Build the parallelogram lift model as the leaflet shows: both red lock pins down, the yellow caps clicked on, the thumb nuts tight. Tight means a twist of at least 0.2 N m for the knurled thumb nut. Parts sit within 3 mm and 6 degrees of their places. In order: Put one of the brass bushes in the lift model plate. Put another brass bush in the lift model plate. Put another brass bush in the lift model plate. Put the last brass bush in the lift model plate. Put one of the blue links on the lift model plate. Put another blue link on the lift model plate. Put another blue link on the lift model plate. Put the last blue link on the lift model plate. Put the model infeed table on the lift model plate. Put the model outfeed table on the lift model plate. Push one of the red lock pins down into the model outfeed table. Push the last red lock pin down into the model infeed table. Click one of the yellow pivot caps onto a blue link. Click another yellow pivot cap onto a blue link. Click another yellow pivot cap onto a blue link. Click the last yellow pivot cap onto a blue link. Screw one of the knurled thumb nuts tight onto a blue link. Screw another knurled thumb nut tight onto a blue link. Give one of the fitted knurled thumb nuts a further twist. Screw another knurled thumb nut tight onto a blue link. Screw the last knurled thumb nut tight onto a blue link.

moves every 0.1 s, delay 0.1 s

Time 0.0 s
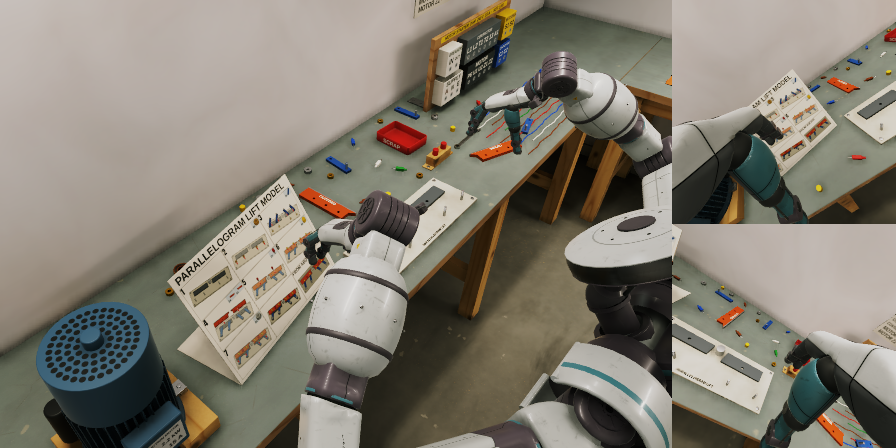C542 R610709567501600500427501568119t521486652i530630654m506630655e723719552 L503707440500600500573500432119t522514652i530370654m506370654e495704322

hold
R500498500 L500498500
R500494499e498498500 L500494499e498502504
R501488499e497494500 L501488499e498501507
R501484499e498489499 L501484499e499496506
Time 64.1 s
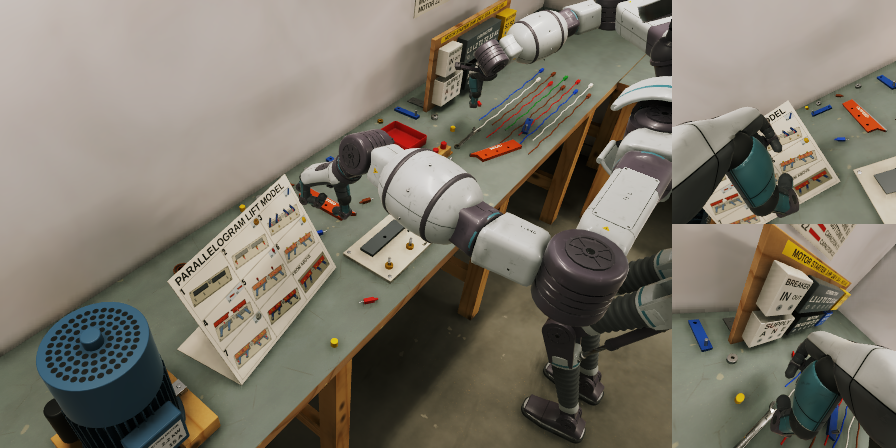C542 R618744679501600500519499598018t524531633i525585635m508554593e723664687 L491707487501600502589500455024t524473633i525411635m509445593e592657389

R439507490 L461470479498466501500
R439508498e444504486 L463471479498470501500
R439507507 L467474481498482501500
R440507514 L472478484498493501500
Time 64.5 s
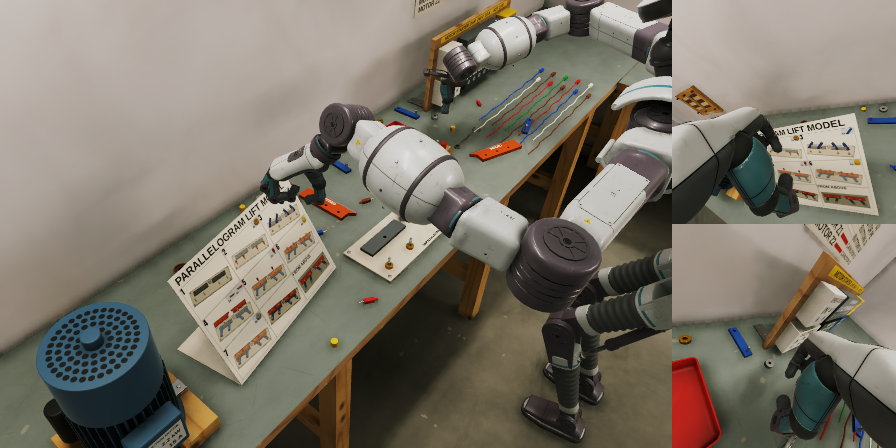C542 R593748676502600500519500598018t524531633i525585635m508554593e698667682 L475694478501600501600499498024t524473633i525411635m509445593e584657396

R441506519 L480484489
R442507522 L487490493
R443508524 L494495497
R444511525
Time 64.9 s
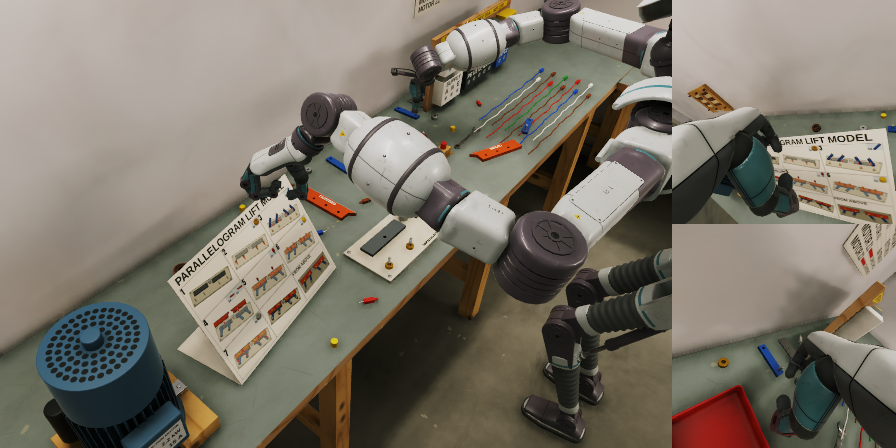C542 R569751683502600499519501598018t524531633i525585635m508554593e677669674 L467688473500600500600500501024t524473633i525411635m509445593e580657400

R446515524
R450520522
R462525517
R476527512
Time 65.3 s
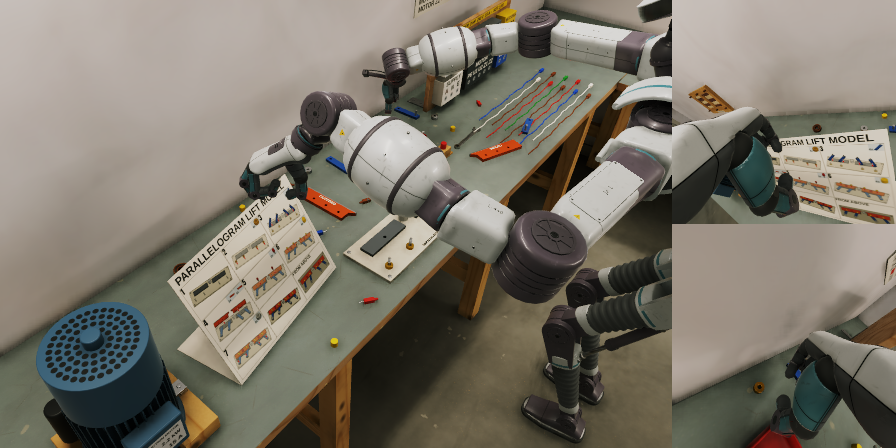C542 R547758692502600498519502598018t524531633i525585635m508554593e656674660 L467688473500600500600500501025t524473633i525411635m509445593e580657400

R489522508
R497516504
R501509503
R501506501
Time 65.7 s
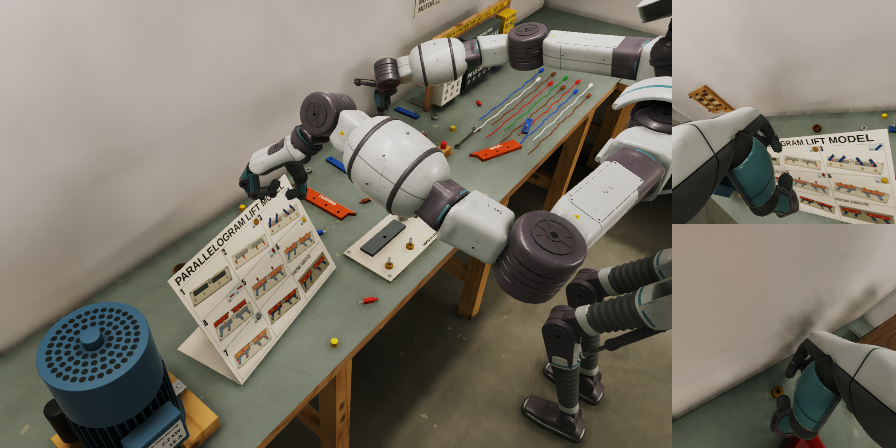C542 R543767694502600498519501598018t524531633i525585635m508554593e648680651 L467688474500600500600500501025t524473633i525411635m509445593e580657400

hold
hold
R500500501501500500500
hold
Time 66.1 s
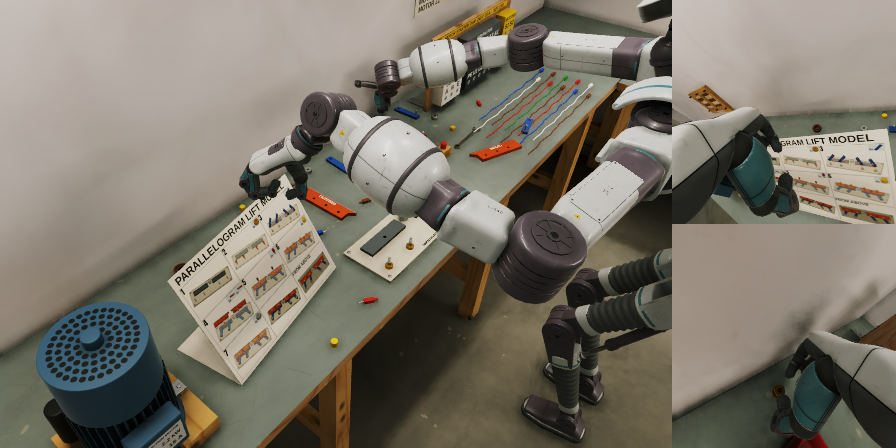C542 R543768694501600499519501598018t524531633i525585635m508554593e648681651 L467688473500600500600500501024t524473633i525411635m509445593e580657400

hold
R501507502
R501514503
R501517502
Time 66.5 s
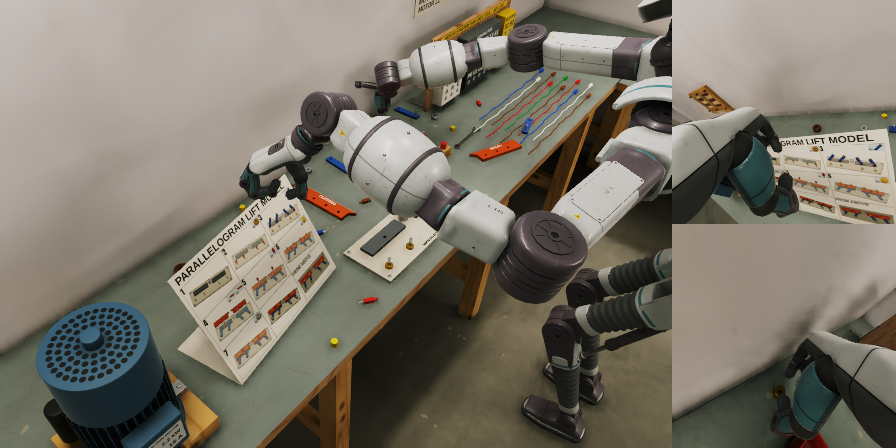C542 R543769695501600500519500598018t524531633i525585635m508554593e648682651 L467688473500600500600500501025t524473633i525411635m509445593e580657400

R500512500
R500509500
R500506500
R500504500
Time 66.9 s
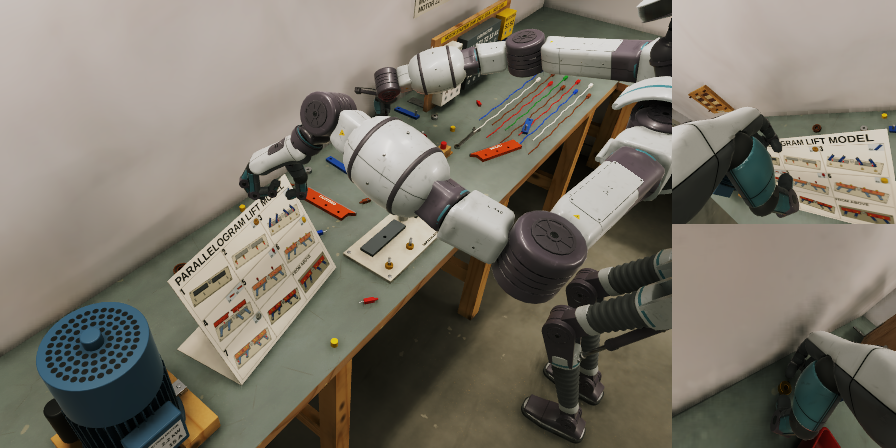C542 R543775695501600500519500598018t524531633i525585635m508554593e647685649 L467688473500600500600500501025t524473633i525411635m509445593e580657400

hold
Rt500503500i500497500
Rt500504500i500496501
Rt500504500
Rt500503500i500496501
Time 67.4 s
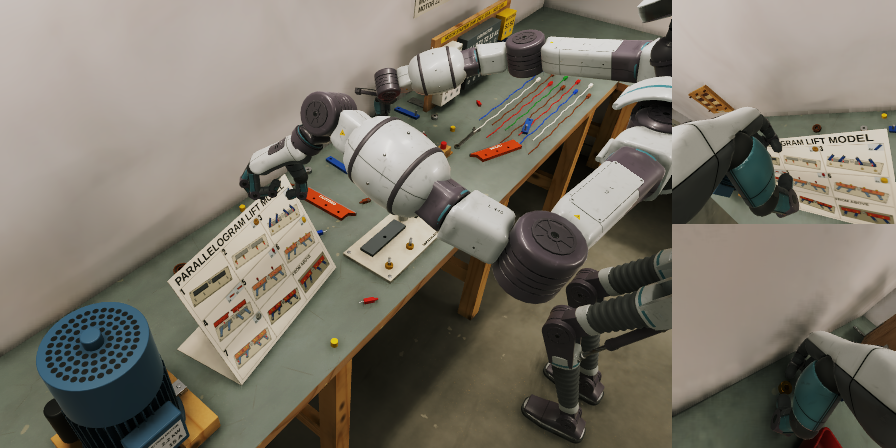C542 R543775695501600500519500598015t524533633i526583634m508554593e647685649 L467688473500600500600500501024t524473633i525411635m509445593e580657400

Rt500502500i501496500
Rt500502500i501495500 L499500500
Rt500502500i501496500
Rt500503500i500496501
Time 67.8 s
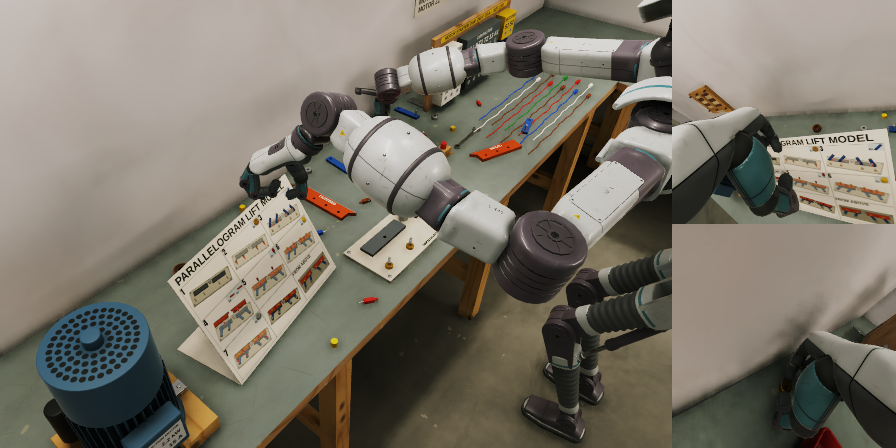C542 R543775695501600500519500598010t524536633i527578635m508554593e647685649 L467688473500600500600500501025t524473633i525411635m509445593e580657400

Rt500498500i500500501
Rt500501499i500499499m500500499
Rt500503498i500497498m500499496
Rt501505498i501496498
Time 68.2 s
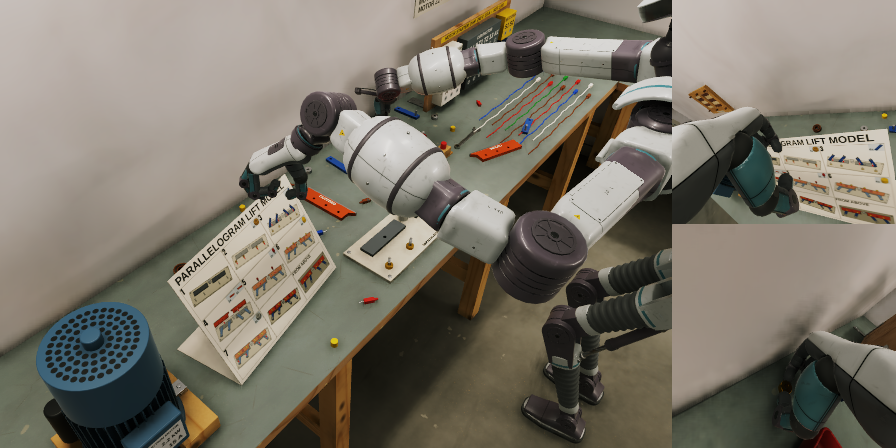C542 R543775695501600500519500598009t524536633i527576635m508554593e647685649 L467688473500600500600500501025t524473633i525411635m509445593e579657400

Rm500500496
Rt501505499i501495499m500500496
Rm500500496
Ri500495499m500500496
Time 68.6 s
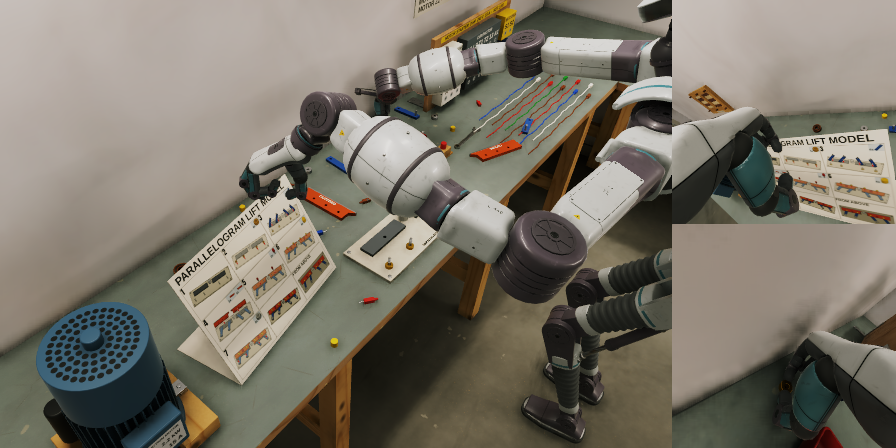C542 R543775695501600500519500598006t524538632i527575634m509554588e647685649 L467688473500600500600500501025t524473633i525411635m509445593e579657400

Rt500506498m500500496
R500496500i500494498m500500496
R500487500
R500475496t501506498i501494498m500501497
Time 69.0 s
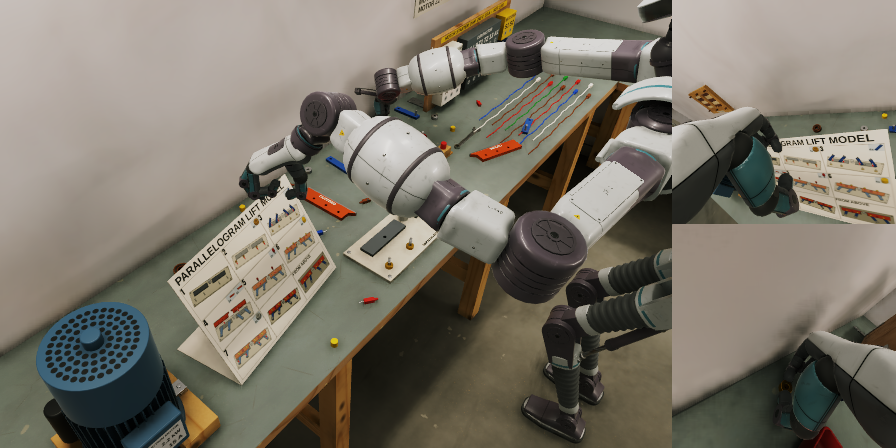C542 R543775695501600500519500598006t524538633i527575634m509554583e647685649 L467688473500600500600500501025t524473633i525411635m509445593e579657400

R500465488
R500462473
R499468458m500501499
R498478446
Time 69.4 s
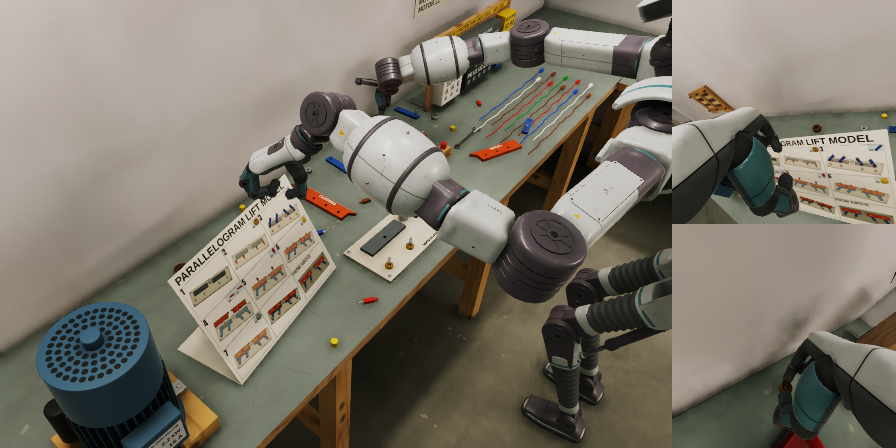C542 R543762690501600500519500598006t524538633i527575635m509555580e650678654 L467688474500600500600500501024t524473633i525411635m509445593e579657400

R497488438
R498495435
R498499434
R500500435
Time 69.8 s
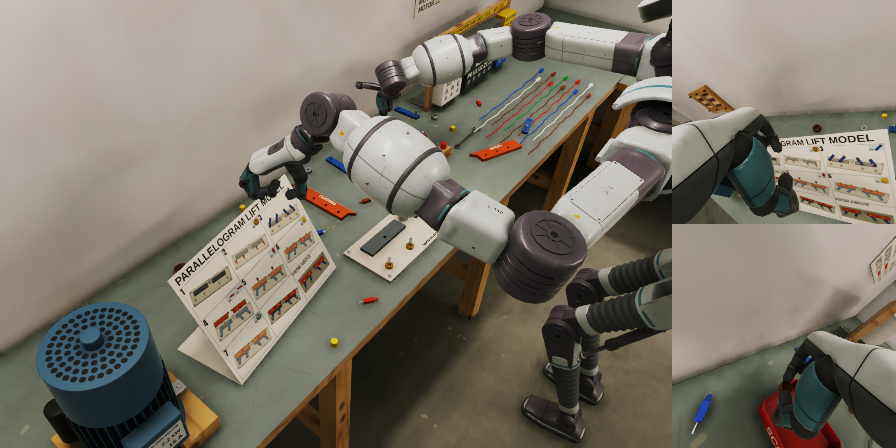C542 R542755669500600501519499598007t524538633i527575635m509556579e648674653 L467688473500600500600500501024t524473633i525411635m509445593e579657400

R502501434
R505501435
R508501435
R512500437499492500500
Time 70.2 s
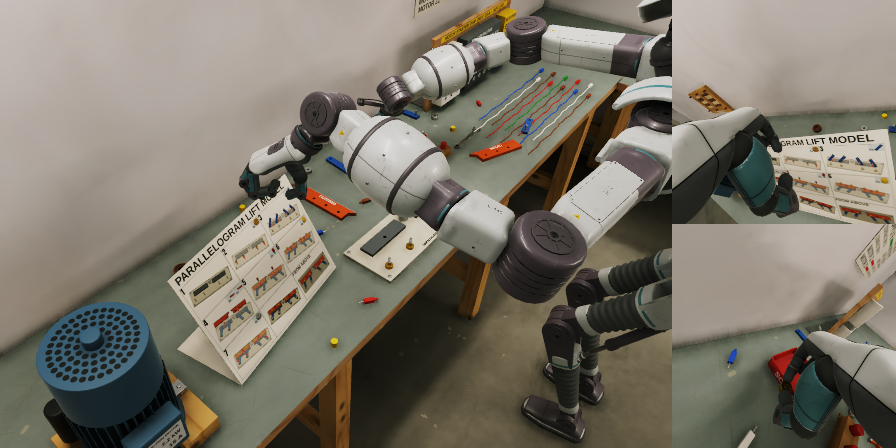C542 R543755639500600501519499598007t524538633i527575635m509556579e644675648 L467688473500600500600500501024t524473633i525411635m509445593e579657400

R515501441499479499500
R518500445499468499500
R520501447499464499500
R523501448499463500500
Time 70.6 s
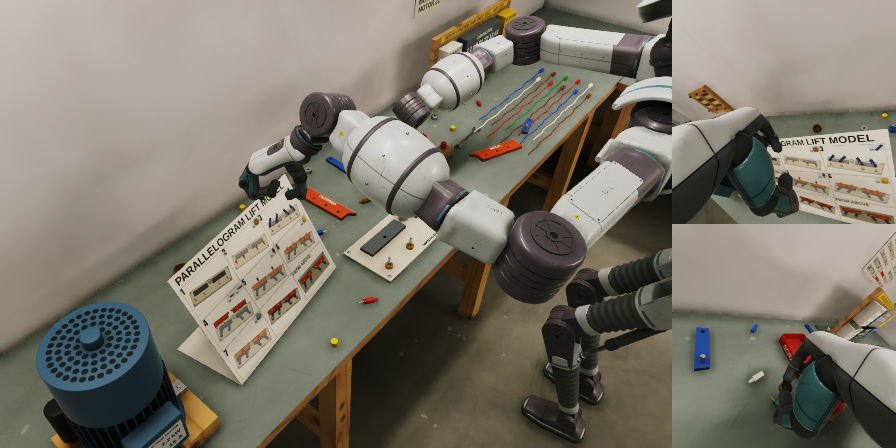C542 R548755615500600501493499600007t524538633i527575635m509556579e643674648 L467688473500600500600500501024t524473633i525411635m509445593e579657400

R525501449499462500500
R527500450499462499500
R529500451499463499500
R531500453499463500500
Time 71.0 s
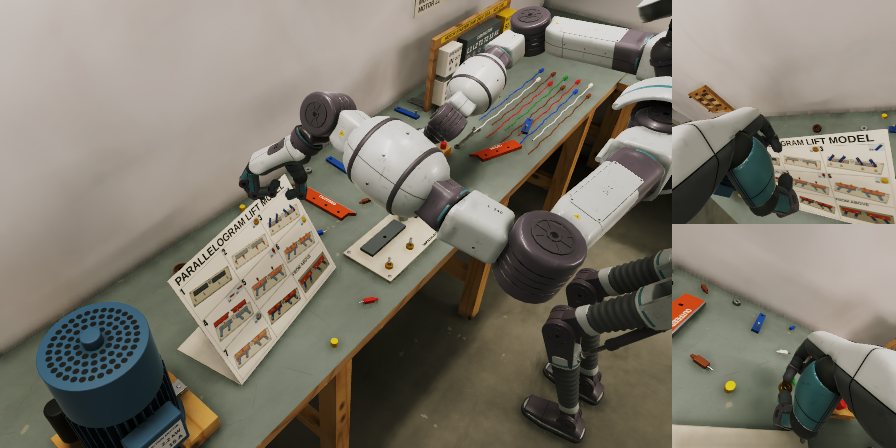C542 R556755597500600502449499586007t524538633i527575635m509556579e648669654 L467688473500600500600500501024t524473633i525411635m509445593e579657400

R532501453499462500500
R532502453499462499500
R530502454498463499500
R527504458498466499500
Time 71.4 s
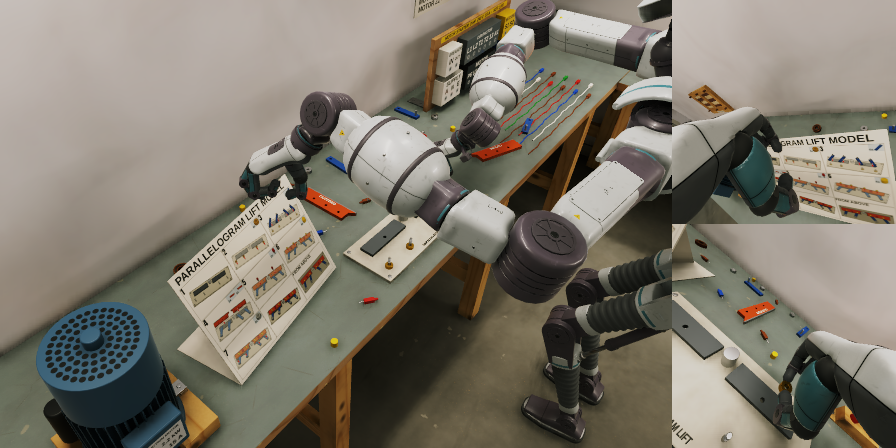C542 R570755575499600502409499542007t524538633i527575635m509556579e652665657 L467688473500600500600500501025t524473633i525411635m509445593e580657400

R523506464498471500500
R517508475499478500500
R510510486499485500500
R504509494499491500500
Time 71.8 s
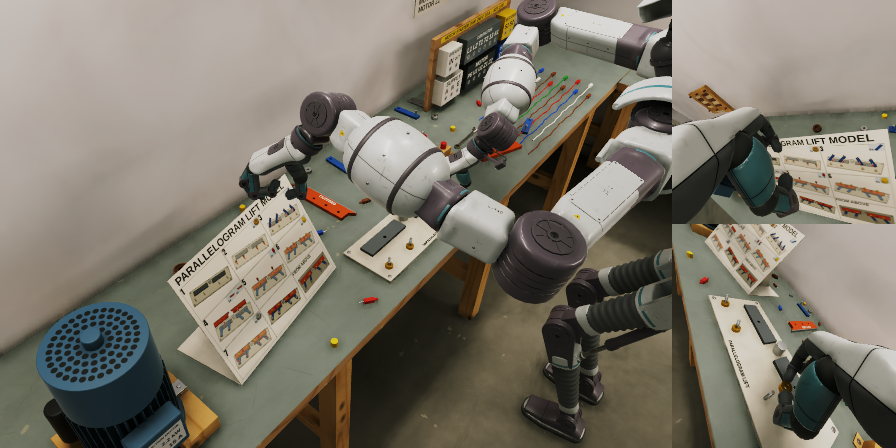C542 R579757560499600502400499502007t524538633i527575635m509556579e653664658 L467688473500600500600500501025t524473633i525411635m509445593e579657400

R501507498499495499500
hold
R499501500
hold
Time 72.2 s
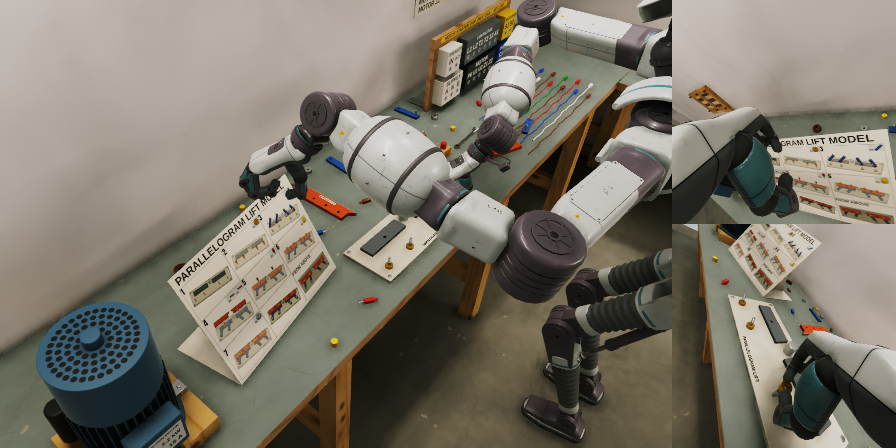C542 R580760558499600501400500493007t524538633i527575635m509556579e653664659 L467688473500600500600500501025t524473633i525411635m509445593e579657400

hold
hold
R498503500500500501500
R496506500
R497507500501500501500
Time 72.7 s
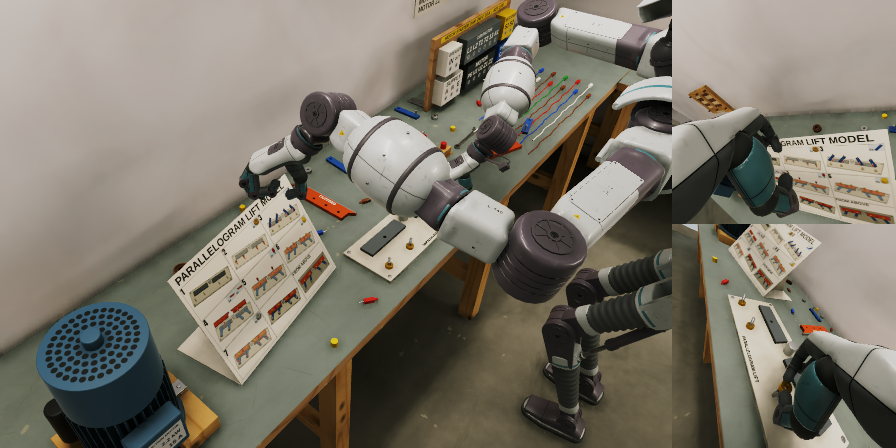C542 R580760558499600501400499493007t524538633i527575635m509556579e653665659 L467688473500600500600500501025t524473633i525411635m509445593e579657400

R499505500
R500506500
R500508500
R500512500
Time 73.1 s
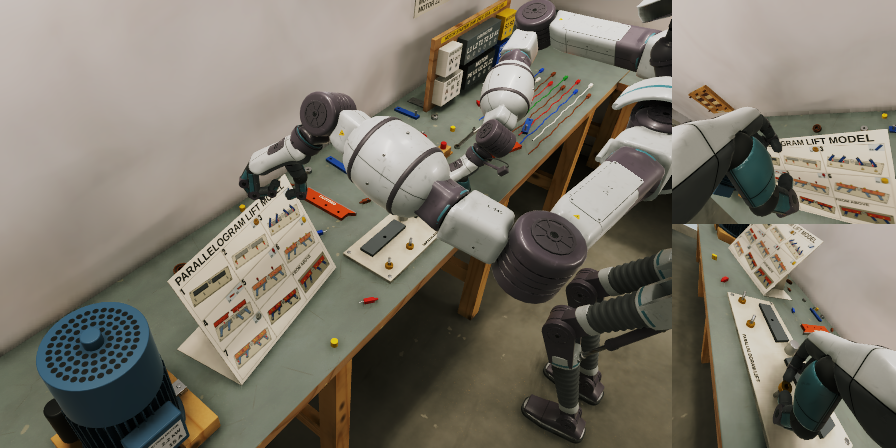C542 R579763558498600502400498493007t524538633i527575635m509556579e653667658 L467688473500600500600500501025t524473633i525411635m509445593e579657400

R500515500
R500515500
R499513500
R499510500
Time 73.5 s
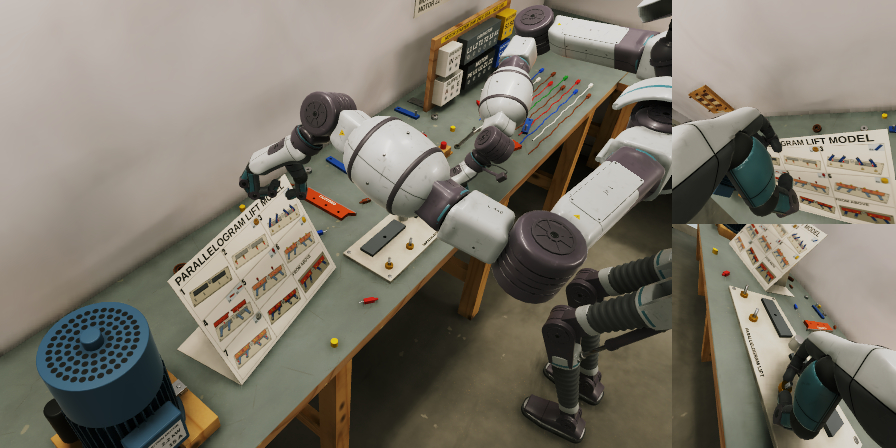C542 R579769558498600502400498493007t524538633i527575635m509556579e653671658 L467688473500600500600500501024t524473633i525411635m509445593e580657400

R499507500t501504499i501496498
Rt500502500i500499500
Rt500501500i500501501
Rt500499500
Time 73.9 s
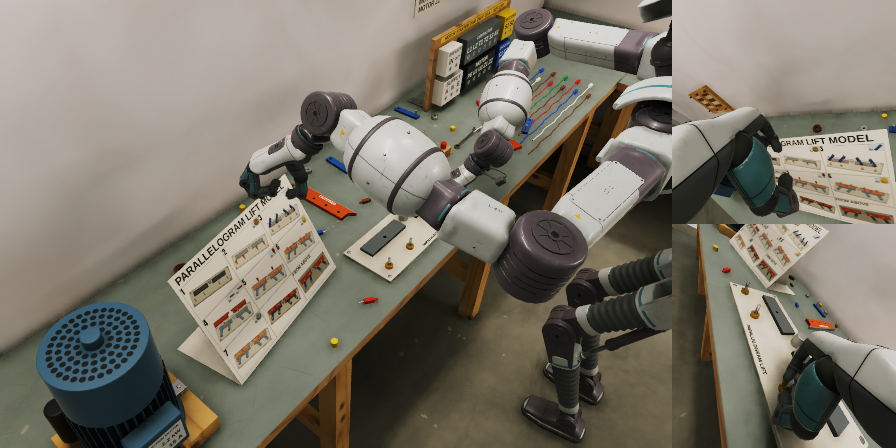C542 R579771558498600502400498493008t524537633i527574635m509556579e653673657 L467688473500600500600500501025t524473633i525411635m509445593e579657400

Ri500502501
Rt500499500
Rt500497500i499505501
Rt500493501i498511501m500499504
Rt501492501i498513501m500500507
Ri498512501m500500507
Rt500495501i498509501m500500508
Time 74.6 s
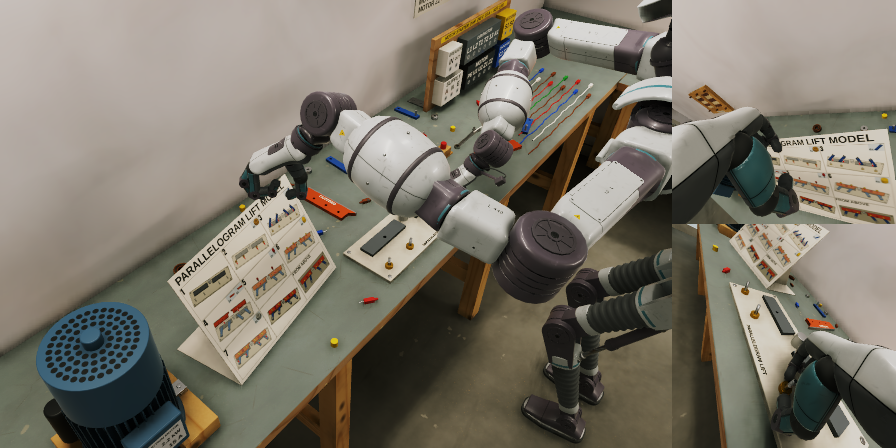C542 R579771558498600502400498493017t524531633i526582634m509555583e653673657 L467688473500600500600500501024t524473633i525411635m509445593e579657400

Rt500499500i499503501m500499508
hold
Rt500503499i500497500m500500501
Rt500506499i501494499m500499496
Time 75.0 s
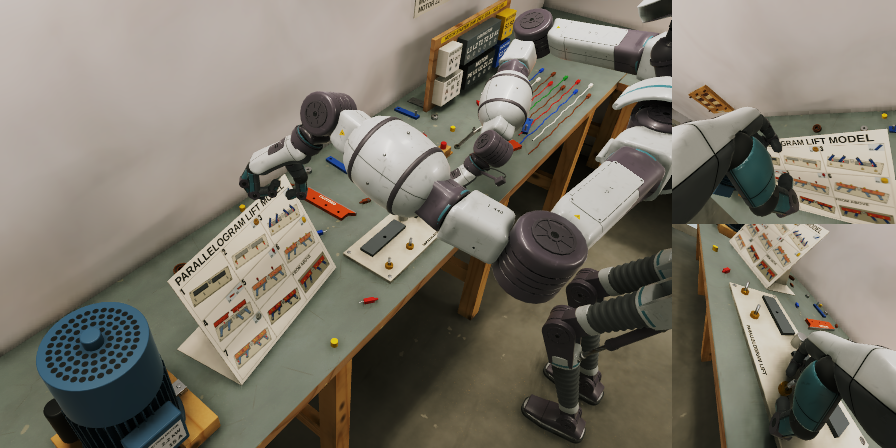C542 R579771558498600502400498493022t524528633i525588634m509554592e653673657 L467688473500600500600500501025t524473633i525411635m509445593e580657400

R501501500 L500501501t500498500i500502500
R501493500t500502500i500498500m500500499 L504504507500499500500t500498499i500502499
R501483500t500496501i499504501m500500502 L508507515500498500500t500499500i500501500
R500473500t500493501i499508502m500501504 L515512526500496500500t500499500
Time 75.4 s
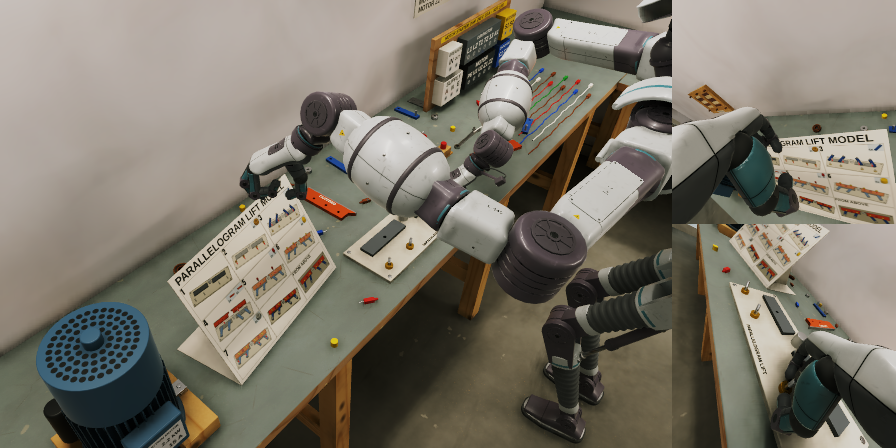C542 R579770558498600502400498493014t524533632i526582633m509554589e653673657 L468689474500600500600500501023t524472633i525412635m509445593e579657400

R502469503500501500500 L520516535500494500500
R508471513500504500500e510477510 L524521543500493500500
R515477525499508500500e521482518 L526524547500492499500
R523483538499511500500e533487525 L528524550500492499500e481501519
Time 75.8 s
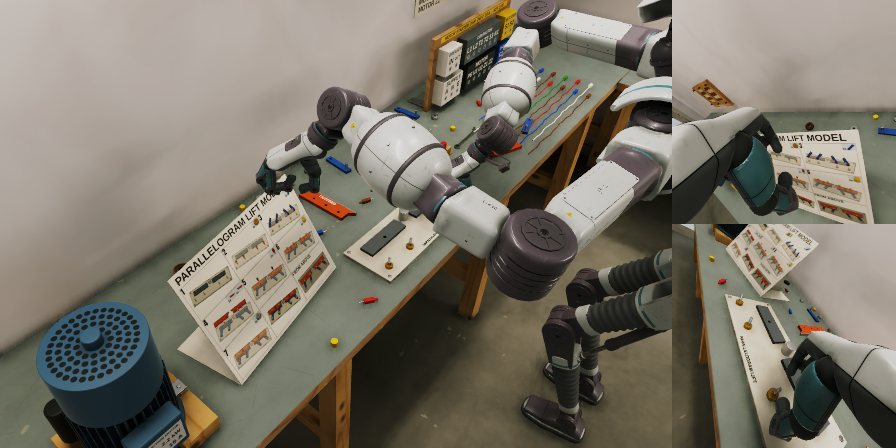C542 R580759560498600502400498495025t524527633i525590635m509554593e655664660 L475695488500600500600500509022t525471633i525412635m509445593e577658403

R529486547500513499500 L528524551499492500500e480501523
R532488552500514499500 L528523551500492500500
R533490552500514499500 L528525550500492499500
R533490552500514500500 L526525550500492499500
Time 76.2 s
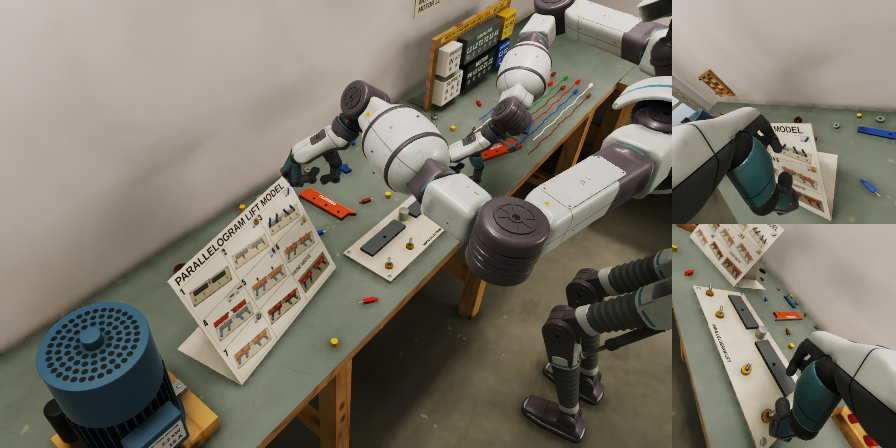C542 R591752578498600501401498513025t524527633i525590635m509555593e671660672 L487705509499600500598501521022t525471633i525412635m509445593e569659412

R532490552500515500500e554491523 L524525551499492499500
R532491552500515499500e554489520 L522525553499492500500
R532491552500514499500e556490517 L520525554500492500500e475508548
R533492552500514499500 L516526554500492500500e476509552
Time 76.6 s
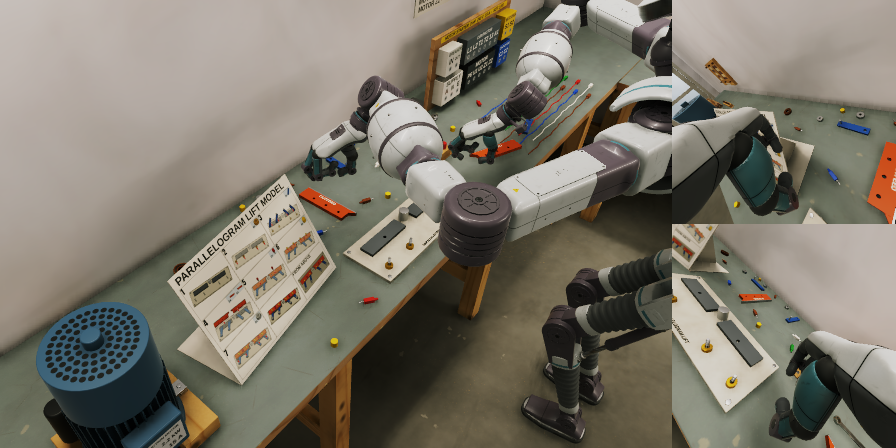C542 R605748600498600501406498533025t524527633i525590635m509555593e695657682 L497715530500600500595500532022t525471633i525412635m509445593e559663428

R532490553501514499500 L513524554500492499500e478511555
R532490552501514499500 L511525555499493499500e480513560
R532491552500515499500 L508525556499493500500e483514562
R532491552500515499500 L505525557500492501500e487516562
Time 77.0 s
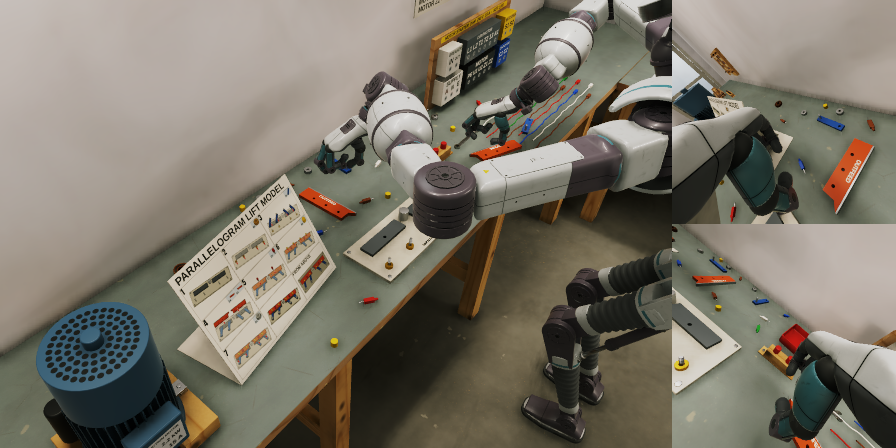C542 R619744622499600501414498551025t524527633i525590635m509555593e721654687 L503726552500600500590500543022t525471633i525412635m509445593e549667451

R532491552500514499500 L503525557500492500500e491516563
R532490552500514500500 L500525557500492500500e495517563
R532490552500514500500 L498524557500492501500e498515565
R532491551501513499500 L497525556500492501500e502515565
